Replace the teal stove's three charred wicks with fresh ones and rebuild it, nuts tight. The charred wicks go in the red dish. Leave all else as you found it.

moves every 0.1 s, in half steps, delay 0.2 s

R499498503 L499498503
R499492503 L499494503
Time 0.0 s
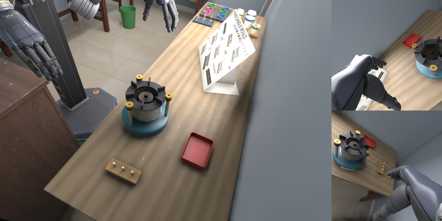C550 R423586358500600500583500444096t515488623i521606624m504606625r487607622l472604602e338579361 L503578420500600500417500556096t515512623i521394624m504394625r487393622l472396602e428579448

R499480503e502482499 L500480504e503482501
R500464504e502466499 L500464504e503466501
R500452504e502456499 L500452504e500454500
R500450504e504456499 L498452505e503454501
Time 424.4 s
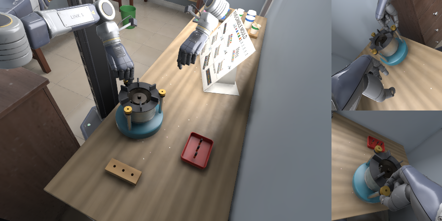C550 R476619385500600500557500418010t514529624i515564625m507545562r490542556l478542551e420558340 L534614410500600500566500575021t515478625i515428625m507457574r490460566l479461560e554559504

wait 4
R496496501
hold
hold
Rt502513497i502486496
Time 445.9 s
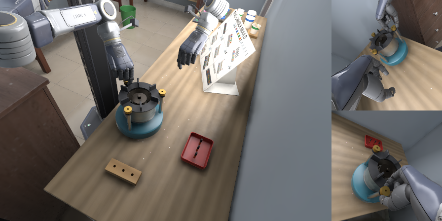C550 R476619384500600500555500417011t515528624i515565626m507545563r490543556l478542550e422557341 L534614409500600500566500575021t515478625i515428625m507457574r490460566l479461560e554559504

R496500501500424500500t500495500i500504500m500500501r500499501l500500501
R496500500500412500500t500497500i500504499m500499505r500498503l500498504e379472494
R496502500501408502500t500498500i500504499m500498507r500499503l501497504
R498500501500418500500i500503500m500499507r500499506l501499503e420454510
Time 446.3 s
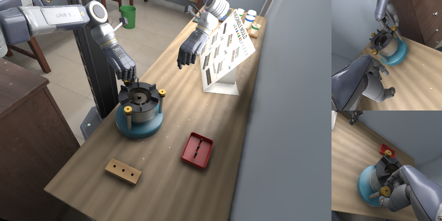C550 R476619385500600500584500446017t515525624i516568626m507545563r490543556l478542551e407553338 L534614410500600500566500575021t515478625i515428625m507457574r490460566l479461560e554559504

R499500503502432499500m500500506r500499505l501500502e456442515
R500500500502442499500r500500504l500500502e475454512
R500500500502446499500r500500502e477498502
R500500500499446498500i499500500r500500502l500500502
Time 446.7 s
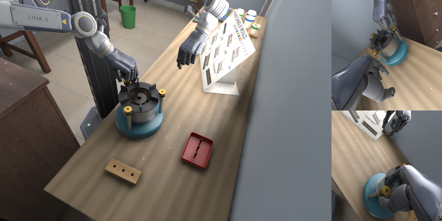C550 R476619385499600499600501504020t515523624i515572625m507543572r490541562l479540555e390542339 L533614409500600500566500575021t515478625i515428625m507457574r490460566l479461560e554559504

R498500501499446498500e488556492
R498498501500438500500i500499500l500500502e493592488
R496498501500428500500r500499501
R497500503500432500500i500499500l501500501
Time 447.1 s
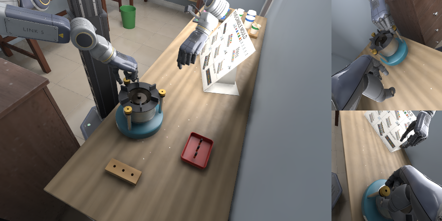C550 R476619384500600499590500543020t515523624i515572625m507543574r490541565l478540558e386546339 L534614409500600500566500575021t515478625i515428625m507457574r490460566l479461560e554559504

R499500503500446500500i500499500l501500501
R499498503500468500500
R498498501500488500500
R496500501
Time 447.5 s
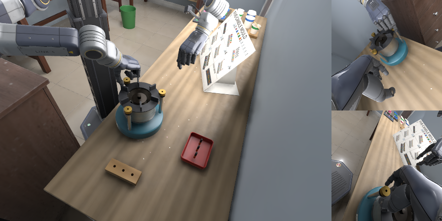C550 R476619385500600500561500579020t515523624i515571625m507543574r490540566l479539559e390561338 L534614409500600500566500575021t515478625i515428625m507457574r490460566l479461560e554559504

hold
Rt500501500i500499500
Rt500504500i500495500
hold
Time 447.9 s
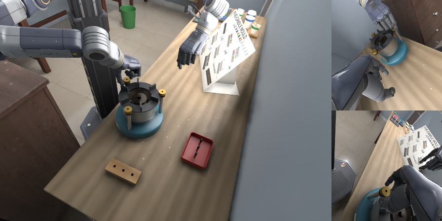C550 R476619385500600500556500583019t515523624i515571625m507543574r490540566l479539559e391562337 L533614410500600500566500575021t515478625i515428625m507457574r490460566l479461560e554559504

Rt500504500i500495500
Rt500504500i500495500
Rt500501500i500498500
Rt501508498i502491497m500500499r500501498l500500499
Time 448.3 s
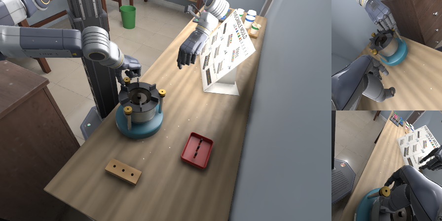C550 R476619385500600500557500582013t515527624i515566626m507543574r490540566l479539559e391562337 L534614409500600500566500575021t515478625i515428625m507457574r490460566l479461560e554559504

Rt502516495i503484494m500500497r500500497l500500497
Rt502519494i503482493r500500497
R498498501499510498500i502482494m500500497r500500497l501500497e494488500
R498498501499524498500t502519494m500500497r500500497
R498498501500534500500m500500497r500500497l501501498
R498498501500538500500m500500497r500500497l500500498
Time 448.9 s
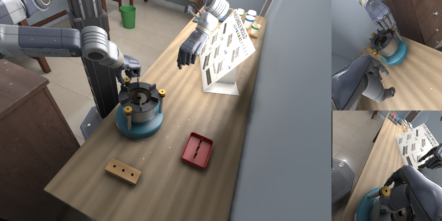C550 R476620385500600500561500579011t515528624i516564625m507543570r490540562l479540556e390561337 L534614409500600500566500575021t515478625i515428625m507457574r490460566l479461560e554559504

R498498501500540500500
R498498501500540500500m500500497r500501497l500500498e486458503
R498498501500540500500t501514496i502485496m500500497l500501498
R498498501500540500500t501508498i501491498
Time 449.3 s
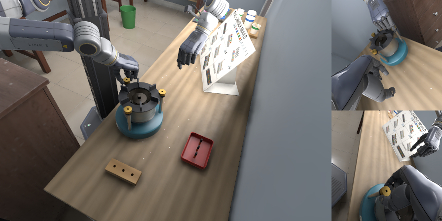C550 R476619385500600500581500558010t515528624i515564625m507543567r490540559l479540553e386556338 L533614409500600500566500575021t515478625i515428625m507457574r490460566l479461560e554559504

R498498501499540498500t501507499i501492498m500501498r499501499l500501499
R498498501500540500500l500501499
R498500501500540500500r500501499
R498500501500536500500t503508498r500502499
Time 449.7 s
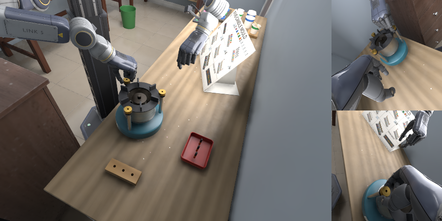C550 R476619385500600499595500532012t514528624i515565625m507544563r490541557l478541551e386546339 L534614410500600500566500575021t515478625i515428625m507457574r490460566l479461560e554559504

R496498501500526500500e507500497
hold
R497500499t504509498i501491498
Rt504511497i502489497
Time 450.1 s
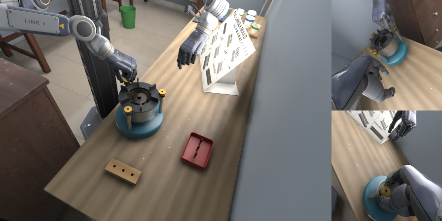C550 R476619385500600500599500510011t513528624i515565625m507544563r490543556l478542551e388545339 L534614409500600500566500575021t515478625i515428625m507457574r490460566l479461560e554559504

Rt504513496i502487496
Rt504515496i502485495
R498500501500504500500t504518495i502482494
R496500501500514500500
R496498501500526500500
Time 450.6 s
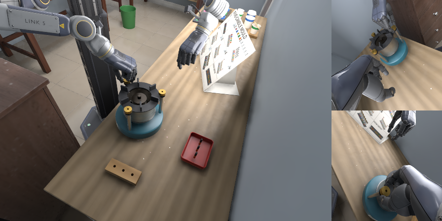C550 R476619385500600500599500510011t514529624i516564625m507544563r490543556l478542551e388545339 L534614409500600500566500575021t515478625i515428625m507457574r490460566l479461560e554559504

R498500501500532500500
R498500501500534500500
R498498501500532500500e526514496
R498498501500526500500t506518494
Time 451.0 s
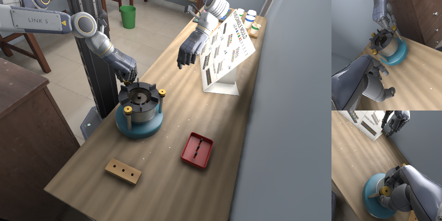C550 R476619385500600500600500494010t514529624i516564625m507544563r490543556l478542551e390549338 L534614409500600500566500575021t515478625i515428625m507457574r490460566l479461560e554559504

R497498499499514498500
hold
R496498501500502500500t507519494
hold
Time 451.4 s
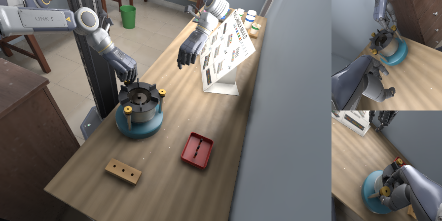C550 R476619385500600500597500476010t513529624i516564625m507544563r490543556l478542551e394551338 L534614409500600500566500575021t515478625i515428625m507457574r490460566l479461560e554559504

hold
hold
hold
R496498501t508518494
hold
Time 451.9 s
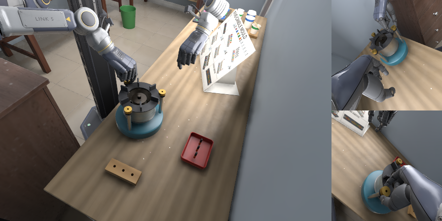C550 R476619385500600500597500475010t513529624i516564625m507544563r490543556l478542551e394551338 L534614409500600500566500575021t515478625i515428625m507457574r490460566l479461560e554559504

hold
R496498501500512500500
R496498501500524500500
R497498503500532500500
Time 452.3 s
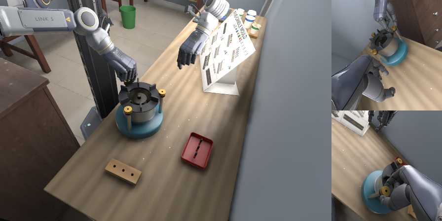C550 R476619385500600500597500474010t514529624i516564625m507544563r490543556l478542551e394551338 L534614409500600500566500575021t515478625i515428625m507457574r490460566l479461560e554559504

R496498501500534500500e546506501
R496498501500532500500
R496498501498528501500
R496498501498518501500
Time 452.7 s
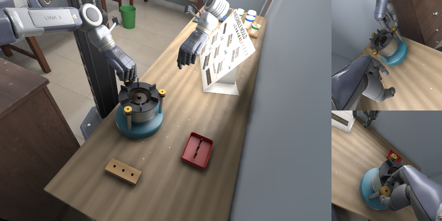C550 R476619385500600500588500453010t514529624i516564625m507544563r490543556l478542551e401554337 L534614409500600500566500575021t515478625i515428625m507457574r490460566l479461560e554559504

hold
hold
hold
R493498498500514500500
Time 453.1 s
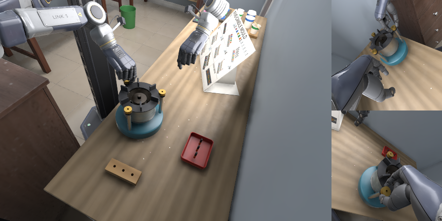C550 R476619385500600500583500444009t518530623i516564625m507544563r490543556l478542551e407555338 L534614410500600500566500575021t515478625i515428625m507457574r490460566l479461560e554559504

R493498498500526500500t502516495
R496498500501532502500
R493498498501534502500e545508510
R492500497498532501500
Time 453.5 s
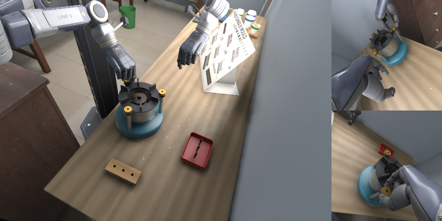C550 R476619385500600500576500435009t517530623i516565625m507544563r490543556l478542551e411556338 L534614410500600500566500575021t515478625i515428625m507457574r490460566l479461560e554559504

R492500497498530501500
R490498497498520501500
hold
hold
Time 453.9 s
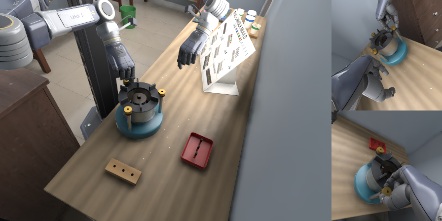C550 R477619385500600500560500420007t518532623i516563625m507544563r490543556l478542551e420559340 L534614410500600500566500575021t515478625i515428625m507457574r490460566l479461560e554559504

hold
hold
R496498500t501513496i502483494
R496498501500500500500
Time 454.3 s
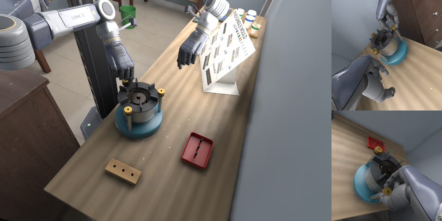C550 R476619385500600500559499419006t519532623i516563625m507544563r490543556l478542551e421559340 L534614409500600500566500575021t515478625i515428625m507457574r490460566l479461560e554559504

Rt497511497i503482494
Ri503483494
R494500500t496509497
Rt498507498i501489496
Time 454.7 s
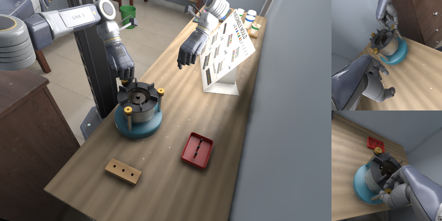C550 R476619385500600500558499419000t521538622i517558624m507544563r490543556l478542551e421559340 L534614409500600500566500575021t515478625i515428625m507457574r490460566l479461560e554559504

Rt500499500i499502501
Rt501496501i499507502
Rt501495501i499508502
R495496498501500502500t501494501i500508501
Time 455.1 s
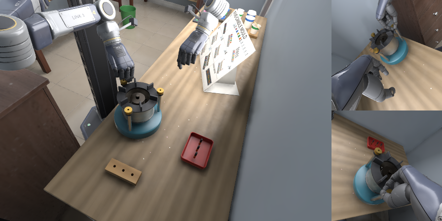C550 R476619385500600500558499419000t520540621i517554623m507544563r490543556l478542551e421559340 L534614410500600500566500575021t515478625i515428625m507457574r490460566l479461560e554559504

R497486499t500494501i500507501m500500501
R498476501t497490501i499510500m500498504r500499502l500499501
R498466501t496490502i499508501m500498507r500498506l501498505
R496464501t496492501i499506500m499499507r500499504l500499504
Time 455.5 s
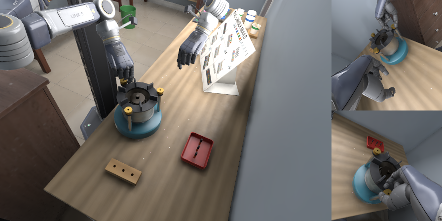C550 R476617385499600500558500419006t520533623i517564625m507544564r490543556l478542551e421559340 L534614409500600500566500575021t515478625i515428625m507457574r490460566l479461560e554559504

R496478501t497495501m499501506r500497504l500499503
Ri499501500m500501504r500498504l501498503
R498498501
Rl501500502
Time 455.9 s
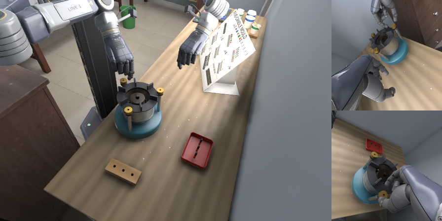C550 R476612385499600500558500419019t516523624i515571625m506543572r490540562l478540556e420556340 L534614410500600500566500575021t515478625i515428625m507457574r490460566l479461560e554559504

R498494501499498498500t500495500i500505500m500500501r500501502
R498472501499494498500t500487500i500513500l500500501e488480498
R495446498500488500500t500479500i500521500l500500501e475468497
R488434492500478500500t500483500e447470491
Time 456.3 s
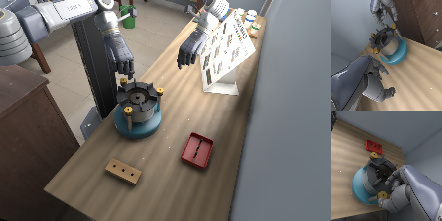C550 R476611385500600500559500420025t515519625i515575625m507543574r490540565l479539558e420556340 L534614409500600500566500575021t515478625i515428625m507457574r490460566l479461560e554559504

R480438486500472500500l500501501
R469456476500472500500
R461476466500470500500
R453490458502468499500
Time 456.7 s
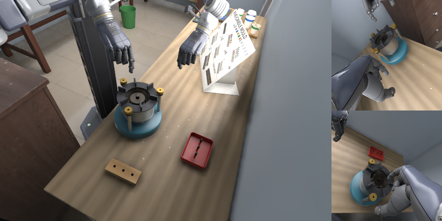C550 R473597382500600499572500431053t515500625i515593625m507543574r490540566l479539559e410550338 L534614410500600500566500575021t515478625i515428625m507457574r490460566l479461560e554559504

R449498453502466499500
R449502453500464500500
R450504455498464501500e378556546
R451504457498464501500e390550554
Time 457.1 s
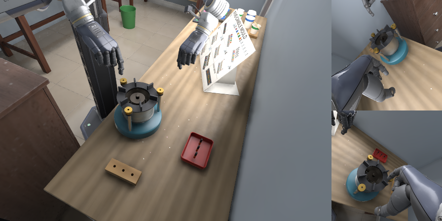C550 R464596373500600501587500450054t515500625i515594625m507543574r490540566l479539560e382558339 L533614409500600500566500575021t515478625i515428625m507457574r490460566l479461560e554559504

R453504456500464500500
R452508454500464500500
R450510455500464500500
R451514457498464501500
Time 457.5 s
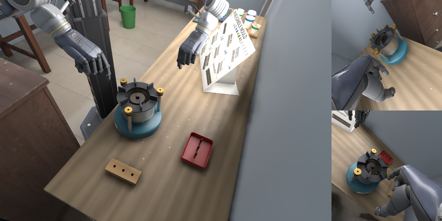C550 R453597363500600500597500475054t515500625i515594625m507543574r490540566l479539560e358570350 L533614409500600500566500575021t515478625i515428625m507457574r490460566l479461560e554559504

R453518456498464501500
R453522456500464500500
R451530457500464500500e487528527
R457540461498466501500e491522521
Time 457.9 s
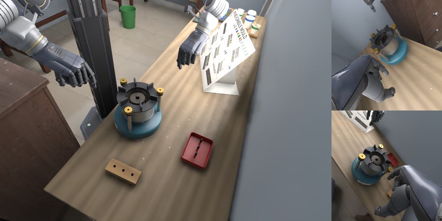C550 R443600353500600500600500502054t515500625i515594625m507543574r490540566l479539560e348580361 L533614409500600500566500575021t515478625i515428625m507457574r490460566l479461560e554559504

R464546469498470501500
R477546481498476501500
R487540490498482501500
R495522498
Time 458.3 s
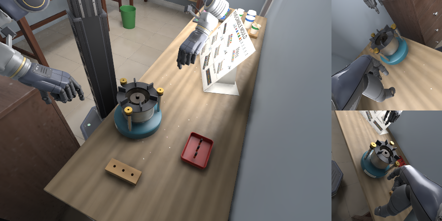C550 R435609345500600501597499526054t515500625i515594625m507543574r490540566l479539560e346586366 L533614409500600500566500575021t515478625i515428625m507457574r490460566l479461560e554559504

hold
hold
hold
hold
